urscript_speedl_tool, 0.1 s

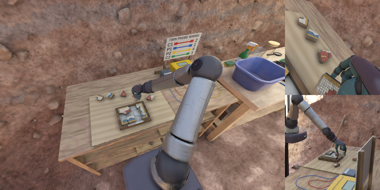R -50 691 596, -8 99 9, -69 -12 71, 28, tips 15 17 124, 15 75 125, 7 45 63, -10 42 56, -22 42 51. Base. Camera 784, 0 75 66, 100 0 0

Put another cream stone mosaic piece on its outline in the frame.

speedl(in_tool([0.239, 0.010, 0.002, 0.11, 0.16, -1.46]), a=5)
rq_move(221)
set_thumb([0.000, 0.000, 0.000])
set_index([0.000, 0.000, 0.000])
set_middle([0.000, 0.000, 0.000])
set_ring([0.000, 0.000, 0.000])
set_little([0.000, 0.000, 0.000])
set_base([0.000, 0.000, 0.00])
